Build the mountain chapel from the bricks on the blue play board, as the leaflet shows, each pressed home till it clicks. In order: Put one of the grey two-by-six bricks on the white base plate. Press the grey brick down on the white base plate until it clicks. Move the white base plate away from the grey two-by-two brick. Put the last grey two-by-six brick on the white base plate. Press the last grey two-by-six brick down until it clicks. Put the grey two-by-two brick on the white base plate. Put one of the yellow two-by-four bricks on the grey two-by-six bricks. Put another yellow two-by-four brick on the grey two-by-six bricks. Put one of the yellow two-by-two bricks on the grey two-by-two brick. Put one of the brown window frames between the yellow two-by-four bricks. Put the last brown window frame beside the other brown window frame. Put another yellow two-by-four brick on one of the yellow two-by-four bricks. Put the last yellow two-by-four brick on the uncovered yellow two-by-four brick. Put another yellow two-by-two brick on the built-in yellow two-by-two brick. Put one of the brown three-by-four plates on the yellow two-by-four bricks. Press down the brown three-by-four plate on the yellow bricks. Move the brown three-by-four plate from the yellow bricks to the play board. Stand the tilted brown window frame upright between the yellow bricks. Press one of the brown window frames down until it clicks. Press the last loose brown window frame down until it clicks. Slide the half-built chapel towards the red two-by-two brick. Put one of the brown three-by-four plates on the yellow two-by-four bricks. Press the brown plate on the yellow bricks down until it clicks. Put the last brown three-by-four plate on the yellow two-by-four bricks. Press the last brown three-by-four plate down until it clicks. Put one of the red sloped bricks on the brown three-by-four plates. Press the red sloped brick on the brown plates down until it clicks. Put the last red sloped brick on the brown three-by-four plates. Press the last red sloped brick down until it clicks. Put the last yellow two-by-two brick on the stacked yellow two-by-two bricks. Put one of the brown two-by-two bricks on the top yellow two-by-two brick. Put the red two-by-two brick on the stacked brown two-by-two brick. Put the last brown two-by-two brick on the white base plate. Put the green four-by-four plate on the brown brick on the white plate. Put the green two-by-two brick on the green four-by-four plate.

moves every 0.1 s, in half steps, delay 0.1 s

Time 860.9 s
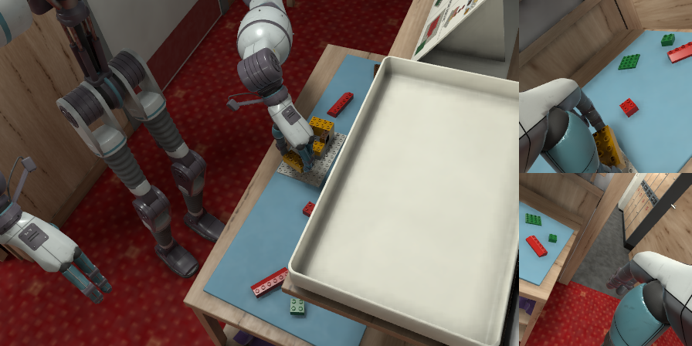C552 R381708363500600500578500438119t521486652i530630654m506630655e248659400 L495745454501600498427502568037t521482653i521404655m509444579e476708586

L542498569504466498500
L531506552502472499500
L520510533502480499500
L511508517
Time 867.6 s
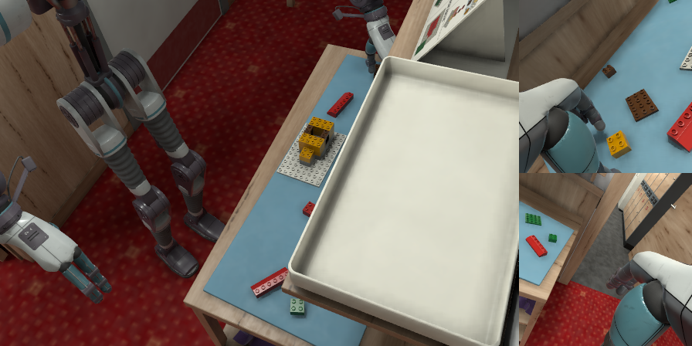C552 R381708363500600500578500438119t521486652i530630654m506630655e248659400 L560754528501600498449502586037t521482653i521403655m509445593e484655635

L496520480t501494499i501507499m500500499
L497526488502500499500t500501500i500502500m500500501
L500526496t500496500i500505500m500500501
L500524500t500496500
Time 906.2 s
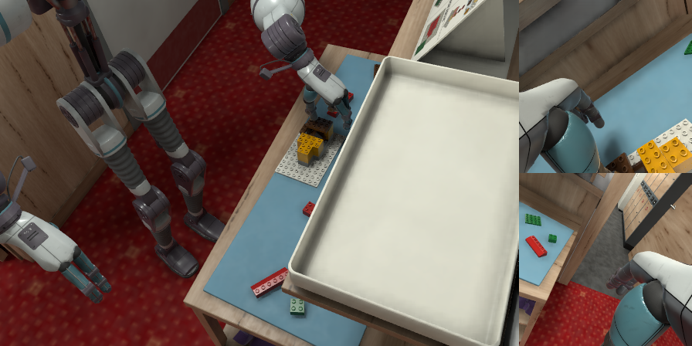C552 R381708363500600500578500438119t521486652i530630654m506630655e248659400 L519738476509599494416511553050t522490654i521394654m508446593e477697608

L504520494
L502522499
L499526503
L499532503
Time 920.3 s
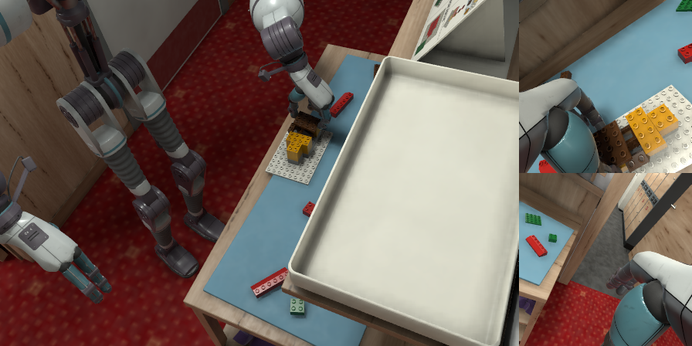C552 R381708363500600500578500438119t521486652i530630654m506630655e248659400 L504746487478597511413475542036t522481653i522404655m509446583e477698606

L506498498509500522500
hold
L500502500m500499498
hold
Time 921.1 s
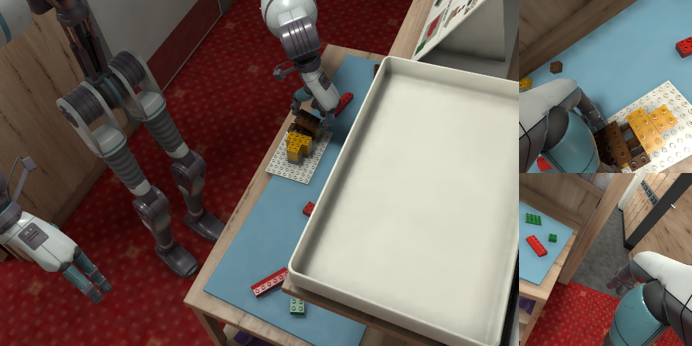C552 R381708363500600500578500438119t521486652i530630654m506630655e248659400 L505745487465592517417461540036t522481653i522404655m509445579e479698602

L507496495509500522500
L506494498506500515500
L502492499505500507500
L498490501
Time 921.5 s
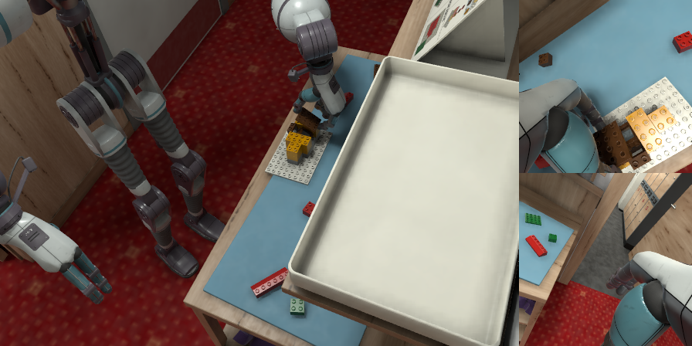C552 R382708363500600500578500438119t521486652i530630654m506630655e248659400 L505744486454586523423448537037t522481653i522404655m509445578e482699596

L498490501498500496500
L499488503493500490500
L497488503495500487500
L497492503496500491500
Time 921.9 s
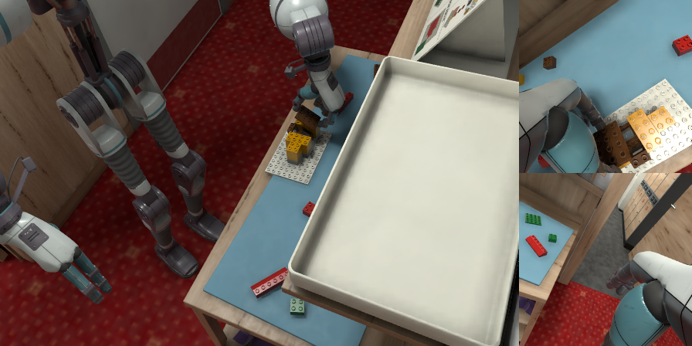C552 R381708363500600500578500438119t521486652i530630654m506630655e248659400 L505741487459589521420454538037t522481653i522404655m509445578e482698597

hold
hold
hold
L510500493500500496500
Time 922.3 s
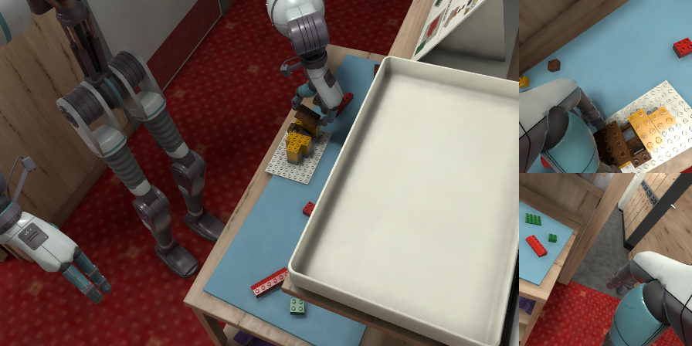C552 R381708363500600500578500438119t521486652i530630654m506630655e248659400 L505741487460589520419455539037t522481653i522404655m509445578e482697598

L521500487501500491500
L533506482501502487500
L546512476501502482500
L558518469501502476500
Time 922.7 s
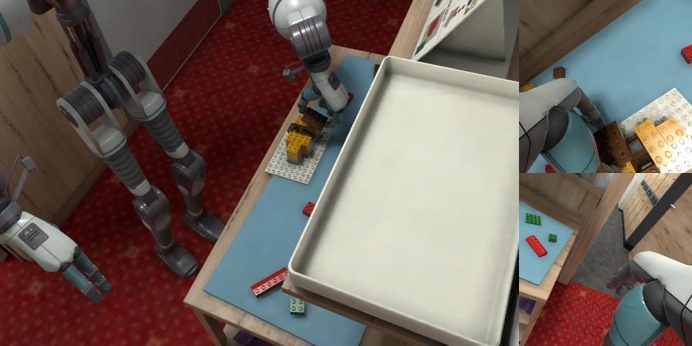C552 R381708363500600500578500438119t521486652i530630654m506630655e248659400 L511742484467592521417461539037t522481653i522404655m509445578e483698596

L565526464501504471500
L570532460501504467500e510504467
L573538458500504465500e508506466
L570540460500504465500e501510467
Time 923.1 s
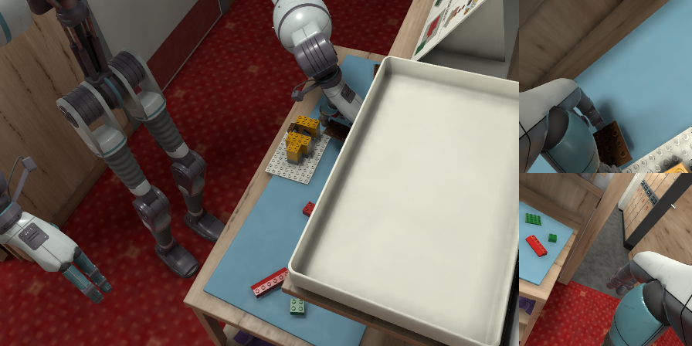C552 R381708363500600500578500438119t521486652i530630654m506630655e248659400 L526748476487597523411479541037t522481653i522404655m509445578e486699588

L560542466500504470500
L544540475500504474500
L528540484500504478500
L514534492
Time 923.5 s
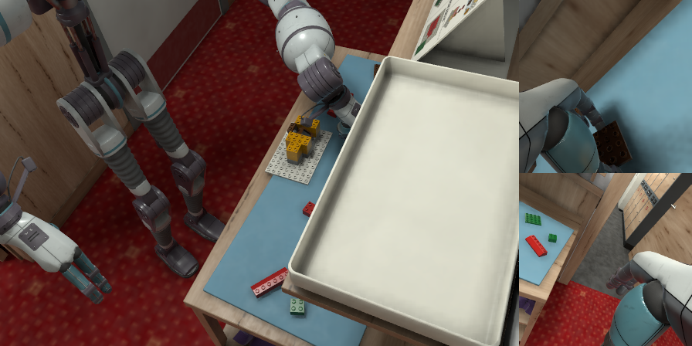C552 R381708363500600500578500438119t521486652i530630654m506630655e248659400 L539757470507597524410496543037t522481653i522404655m509445578e486701581

L504528498498500494500t503471494
L498516501
L498506501
hold
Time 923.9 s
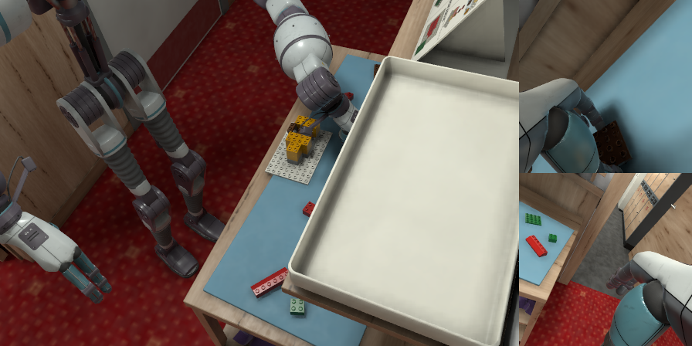C552 R381708363500600500578500438119t521486652i530630654m506630655e248659400 L540761469511597523410500543036t522481653i522403655m509445578e484703581

hold
Lt501486498i501514498
L500504500t499500500i500501500
Lt500501500i500499500
hold
Lt500499500i500498500
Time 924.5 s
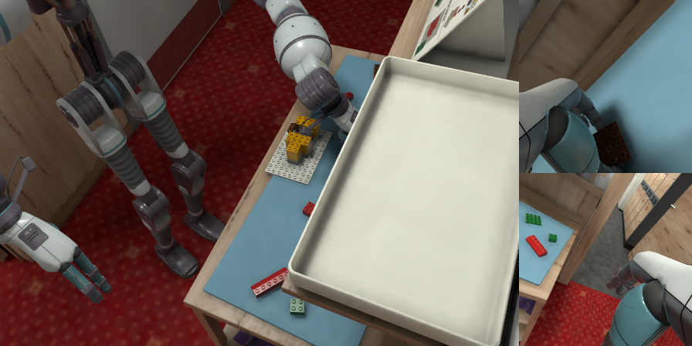C552 R381708363500600500578500438119t521486652i530630654m506630655e248659400 L540761469511597523410500543039t522484653i522403655m509445578e484703581

Lt500499500
Lt500503500i501494500m500500501
Lt500507500i501488500m500501507
Lt499512500i500483500m500502509
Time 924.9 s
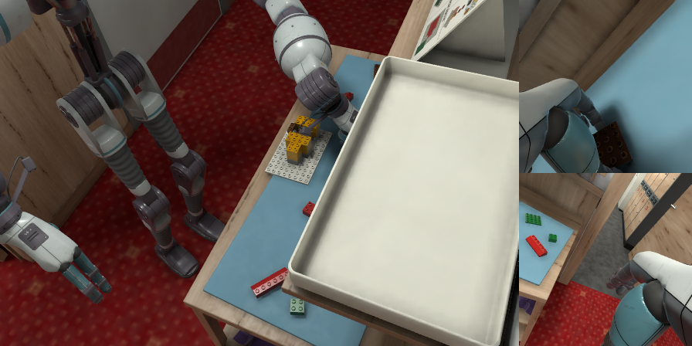C552 R381708363500600500578500438119t521486652i530630654m506630655e248659400 L540761469511597523410500543041t522485653i522402655m509445579e483703581

Li500480499m500502509
Li500485499m500500507
Li500491499m500499505
Li499500500m500499504
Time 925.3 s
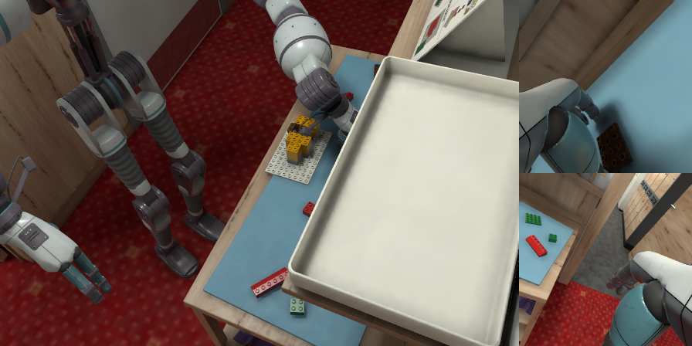C552 R381708363500600500578500438119t521486652i530630654m506630655e248659400 L540762469511597523410500543062t521496653i522381654m509447589e483703581

L500498500t500496500i499506501m500499502
Lt501487500i501517502m500500498
L502496499t501477500i501525502m500501496
L500494500t500504500i500499500m500500501
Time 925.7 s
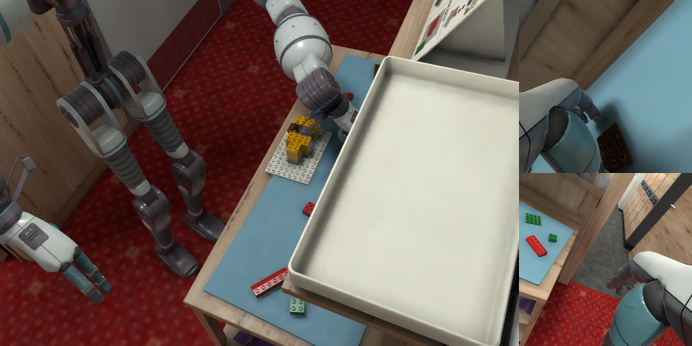C552 R381708363500600500578500438119t521486652i530630654m506630655e248659400 L540761469511597523410500543051t522489653i522390655m509446591e484703581

L500492500t500510500i500495499m500500502
L498480501501500502500i499491498
L494462502498500505500t500506499i500497499
L479450507497500508500e511484517
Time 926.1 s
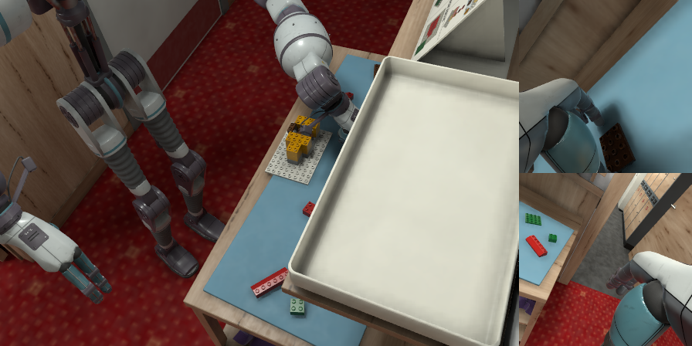C552 R381708363500600500578500438119t521486652i530630654m506630655e248659400 L540759469510597523410499543055t522493654i522390655m509446592e484703581

L457446516496498510500e507484527
L438446522495498513500
L422452526493498514500
L411464531494498516500
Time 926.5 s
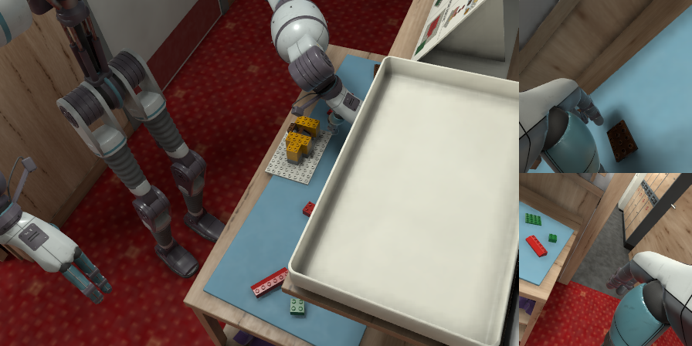C552 R381708363500600500578500438119t521486652i530630654m506630655e248659400 L531747472504598519410495543059t521496653i522388654m509446592e485700586

L407470531494498518500
L405476532494498518500e484498539
L405484532494496516500e480498541
L409492532495496515500
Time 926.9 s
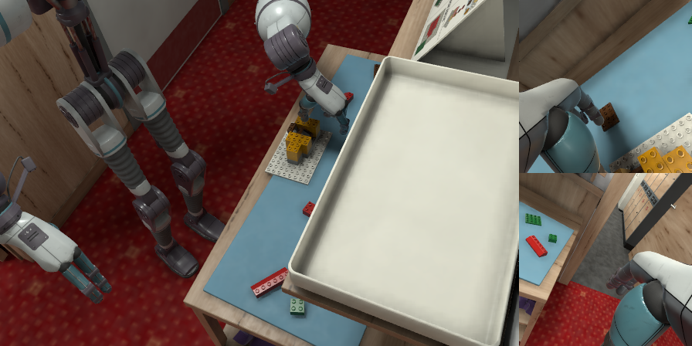C552 R381708363500600500578500438119t521486652i530630654m506630655e248659400 L511740478493599514410488542059t521496653i522388654m509446592e481699596

L418496528495498515500
L434502524497498512500
L455506517498500510500
L475506508499500507500
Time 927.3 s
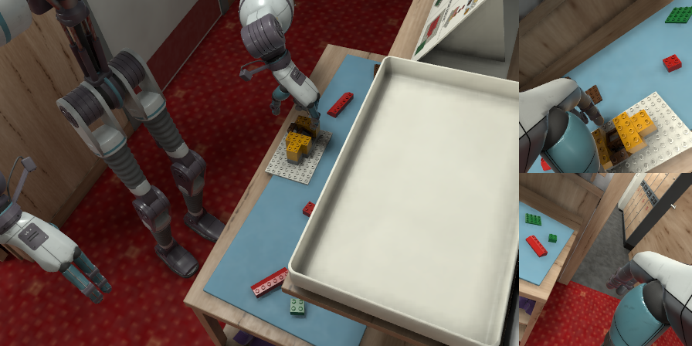C552 R381708363500600500578500438119t521486652i530630654m506630655e248659400 L494739483484598509411482541059t521496653i522388654m509446592e476700604

L490504502
hold
hold
hold
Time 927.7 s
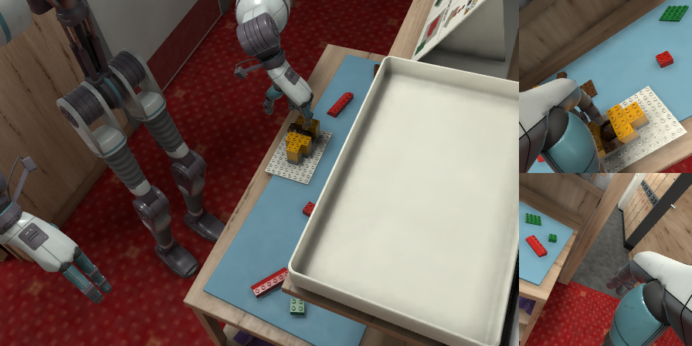C552 R381708363500600500578500438119t521486652i530630654m506630655e248659400 L490740484481598509411479541059t521496653i522388654m509446592e475700605

L501510502
L501522502
L499526503
L500524500
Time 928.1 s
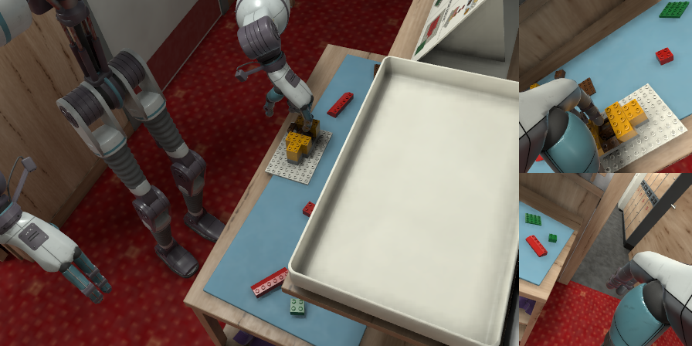C552 R381708363500600500578500438119t521486652i530630654m506630655e248659400 L490743485481598509411479541059t521496653i522388654m509446592e474701606

L500522500
L500520500
L500514500
L502508499
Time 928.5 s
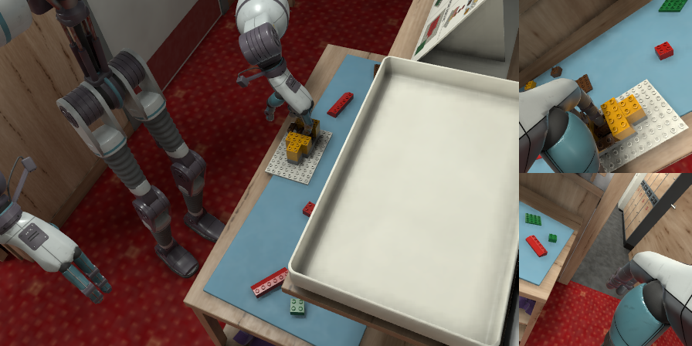C552 R381708363500600500578500438119t521486652i530630654m506630655e248659400 L490748485481598509411479541059t521496653i522388654m509446592e473702606

L504506498
L505506496
L507504495
L507500497
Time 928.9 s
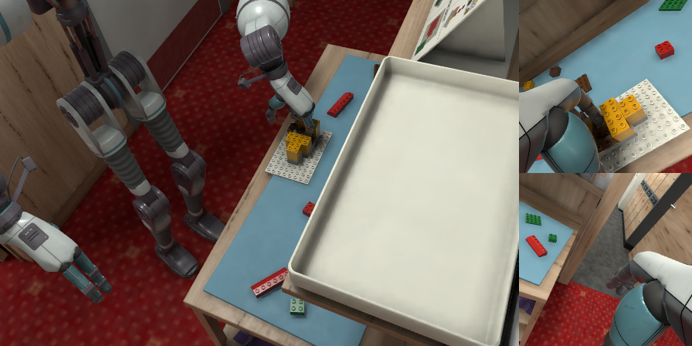C552 R381708363500600500578500438119t521486652i530630654m506630655e248659400 L491749484481598509411479541059t521496653i522388654m509446592e472702606

L507500497
L507502497
L509502496
L509504496
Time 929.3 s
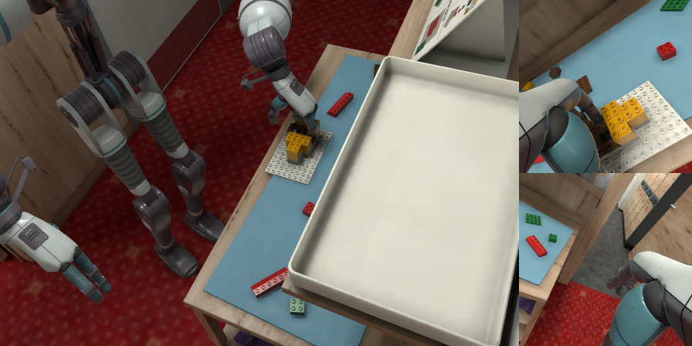C552 R381708363500600500578500438119t521486652i530630654m506630655e248659400 L493749484481598509411479541059t521496653i522388655m509446592e473702605

L509506496
L507506497
hold
hold
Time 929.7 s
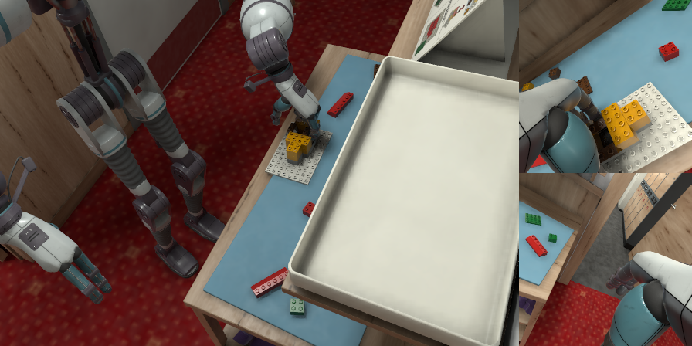C552 R381708363500600500578500438119t521486652i530630654m506630655e248659400 L494750483481598509411479541059t521496653i522388655m509446592e473702604

hold
L504500498502500504500
L506502498502500506500
L507502495503500507500
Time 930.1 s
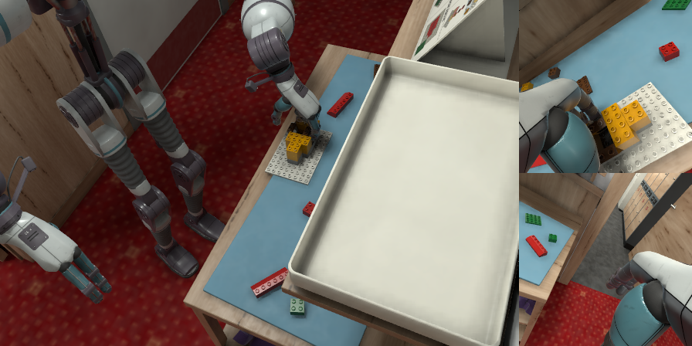C552 R381708363500600500578500438119t521486652i530630654m506630655e248659400 L495750483479597509412477541059t521496653i522388654m509446592e474702604

L506502498503500507500
L506504498505500507500
L504504498504500505500e511496491
L504504498502500506500
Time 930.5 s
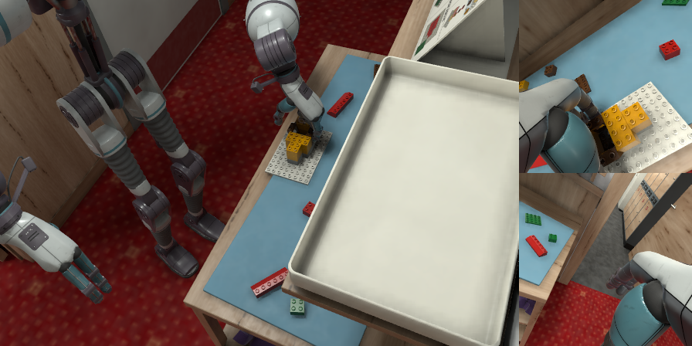C552 R381708363500600500578500438119t521486652i530630654m506630655e248659400 L496750482475596512413473540059t521496653i522388654m509446592e475703602

hold
Li499500500
L500504500
hold
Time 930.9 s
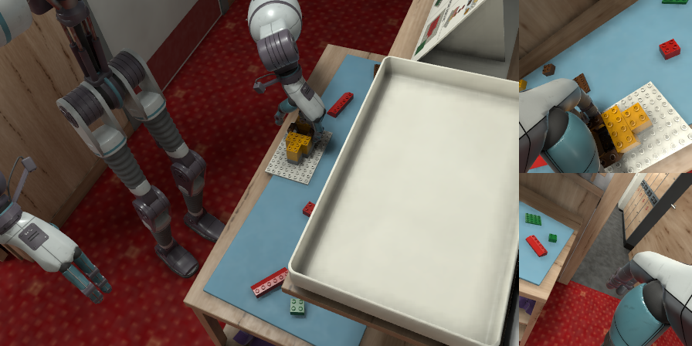C552 R381708363500600500578500438119t521486652i530630654m506630655e248659400 L496750482474596512413471540059t521496653i521388654m509446592e476702601

hold
L501500502
L501498502499500498500
L504498498498500494500
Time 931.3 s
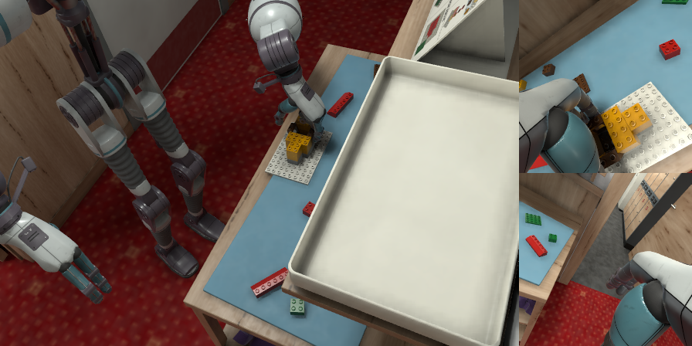C552 R381708363500600500578500438119t521486652i530630654m506630655e248659400 L496750482474596512413472541059t521496653i521388654m509446592e476702601

L506498498496500491500i501500500
L507498497494500485500
L506498498492500482500
L503496497489500479500
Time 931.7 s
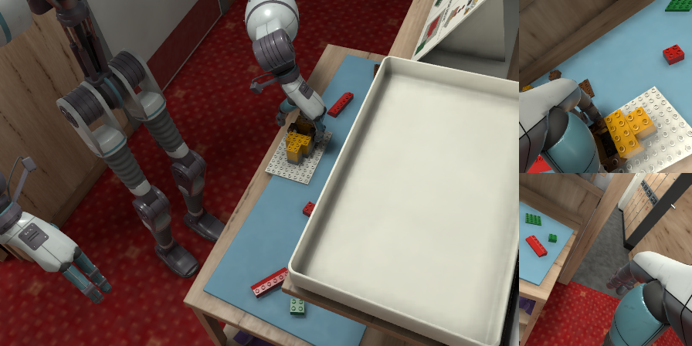C552 R381708363500600500578500438119t521486652i530630654m506630655e248659400 L498750481482598509411480541059t521496653i522388654m509446592e475702602

L502498499489500479500
L500500500490500481500
L504500498493500483500
L506502498496500491500
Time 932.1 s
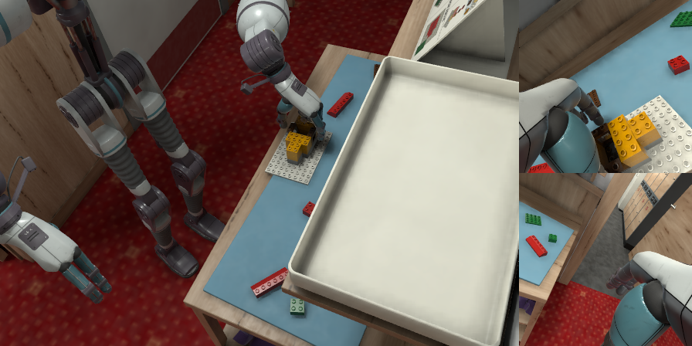C552 R381708363500600500578500438119t521486652i530630654m506630655e248659400 L499749481497600501409497542059t521496653i522388654m509446592e472702607

L509500496
L511500495
L511500495
L507500497
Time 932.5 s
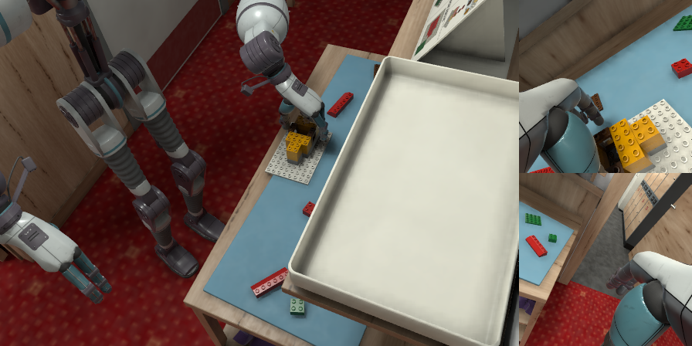C552 R381708363500600500578500438119t521486652i530630654m506630655e248659400 L501749480499600500409499542059t522496653i522388654m509446592e471702607

L506500498
hold
Lt500500501
L496496502499500498500
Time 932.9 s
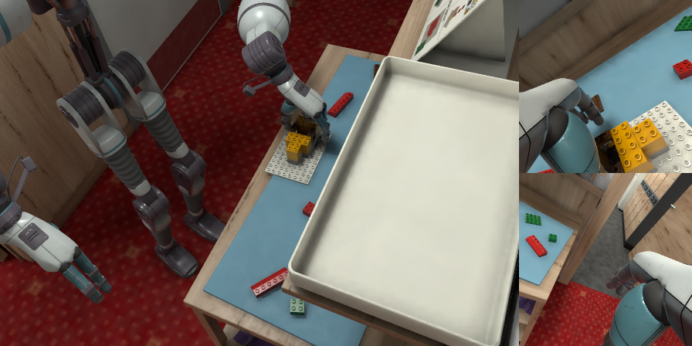C552 R381708363500600500578500438119t521486652i530630654m506630655e248659400 L502749479499600500409499542059t522497653i522388654m509446592e472702606

L494490502498500494500
L494480502496500491500
L496472502495500489500
L502470499495500487500t500500499
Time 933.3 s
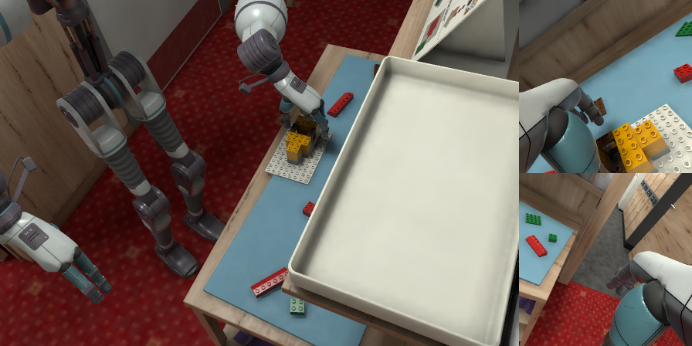C552 R381708363500600500578500438119t521486652i530630654m506630655e248659400 L501746479504600498410505542059t521497654i522388654m509446592e471702608

L507476497495500489500
L513484495494500492500
L518490492e508494499
L513496495499500498500e507496497
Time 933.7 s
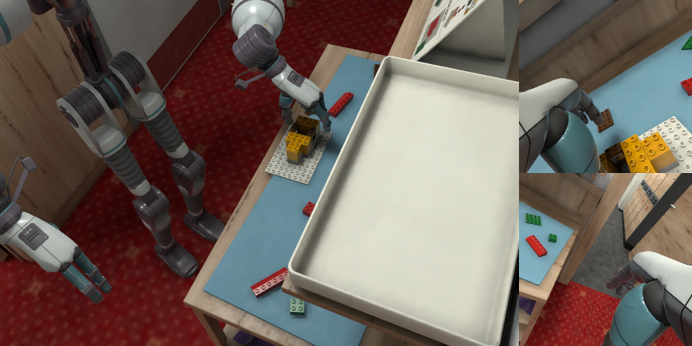C552 R381708363500600500578500438119t521486652i530630654m506630655e248659400 L504741479511599494410513542059t521496653i522388654m509446592e471702609

Le504498498
hold
hold
L502502499499500498500
L504506498
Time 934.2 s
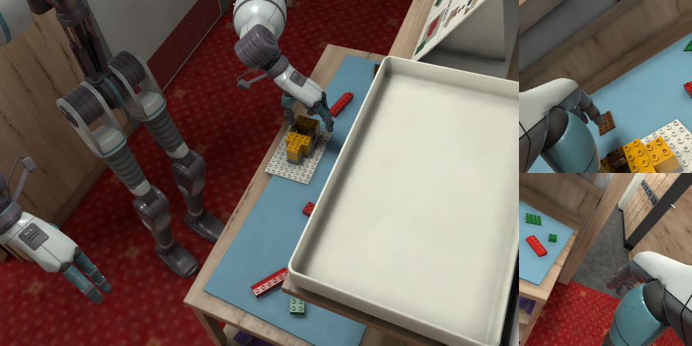C552 R381708363500600500578500438119t521486652i530630654m506630655e248659400 L505741478512599494410513542059t521497653i522388654m509446592e472701608

L502510499
L500510500
L500512500
L502512499
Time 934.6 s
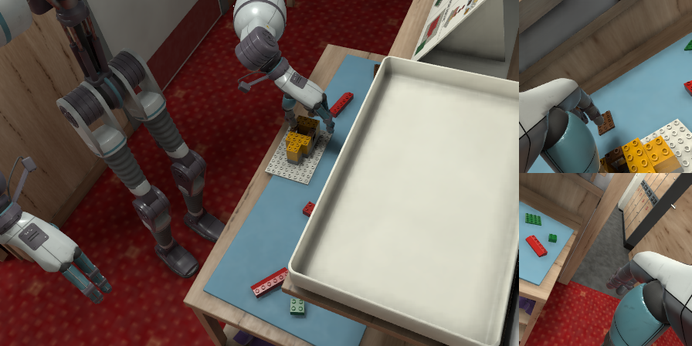C552 R381708363500600500578500438119t521486652i530630654m506630655e248659400 L505743478513599494410514542059t521497653i522388654m509446592e471702608

L502514499
L502516499t500500501
L500518500
L500520500
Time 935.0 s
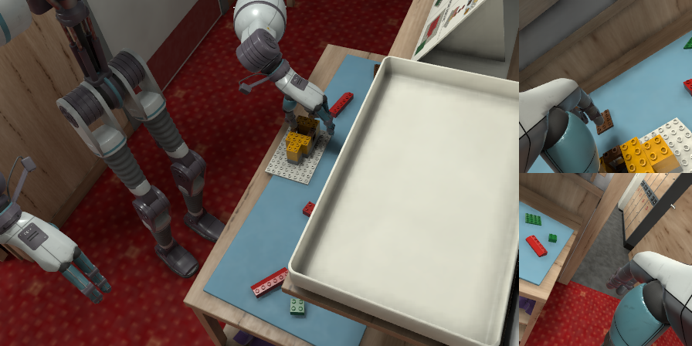C552 R381708363500600500578500438119t521486652i530630654m506630655e248659400 L506744477512599494410513542059t521496653i522388654m509446592e471702608

hold
hold
L501514502
L501506502t502502500
